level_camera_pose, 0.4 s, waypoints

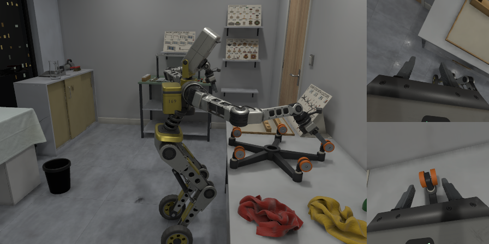R 692 517 1330, 70 71 -7, -10 0 -99, 68. L 253 452 2217, 37 93 4, 12 0 -99, 62. Base. Camera 634, 0 31 95, 100 0 0
R673629583570571493490500401068 L563613804537593504512500401062 B500500500

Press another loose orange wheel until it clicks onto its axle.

R677634582571571493490500401068 L564613804
